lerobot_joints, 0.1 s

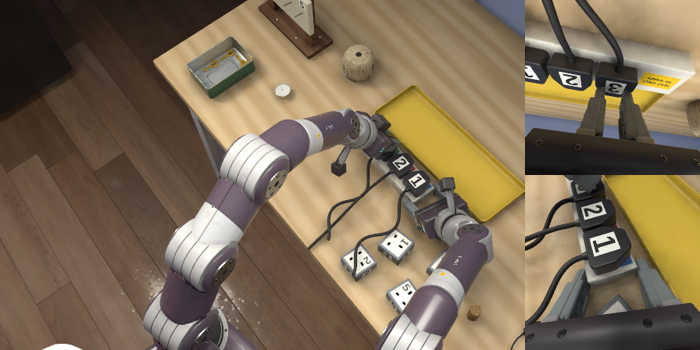R joints -23 72 9 37 -118 -47 -99, 617 205 23, 15 77 -62, 99 -15 6, 63. L joints 19 36 16 83 -140 -15 128, 621 341 75, 57 2 -82, -4 100 0, 22. Torso joints 602. Camera 151 -188 1293, 14 45 -88, 85 -51 -12
{"right_j1.pos": -23.1, "right_j2.pos": 72.5, "right_j3.pos": 9.1, "right_j4.pos": 37.0, "right_j5.pos": -117.6, "right_j6.pos": -46.8, "right_j7.pos": -99.3, "right_grip.pos": 67, "left_j1.pos": 18.8, "left_j2.pos": 36.0, "left_j3.pos": 15.9, "left_j4.pos": 82.7, "left_j5.pos": -140.3, "left_j6.pos": -14.9, "left_j7.pos": 127.9, "left_grip.pos": 23, "t1.pos": 602.2}

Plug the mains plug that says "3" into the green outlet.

{"right_j1.pos": -23.2, "right_j2.pos": 73.0, "right_j3.pos": 8.9, "right_j4.pos": 36.8, "right_j5.pos": -118.1, "right_j6.pos": -46.5, "right_j7.pos": -99.0, "right_grip.pos": 64, "left_j1.pos": 18.8, "left_j2.pos": 36.1, "left_j3.pos": 13.9, "left_j4.pos": 83.3, "left_j5.pos": -143.2, "left_j6.pos": -15.9, "left_j7.pos": 130.9, "left_grip.pos": 23, "t1.pos": 601.8}
